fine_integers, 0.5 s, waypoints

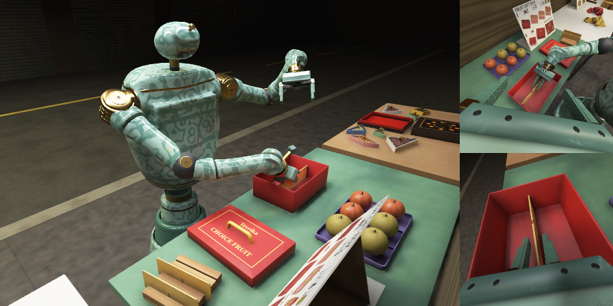R 443 264 56, -8 77 -64, 99 10 0, 24. L 367 363 347, 51 -58 -63, -82 -56 -13, 110. Base. Camera 1043 -609 637, -68 61 -41, 67 74 -1
44338,26385,5575,-15945,-17722,-7504,2431,36696,36343,34743,22679,-12844,11636,11000,0,0,0

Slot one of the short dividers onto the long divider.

44363,26493,17592,-15983,-17723,-7513,2431,36691,36342,34753,22681,-12850,11642,11000,0,0,0
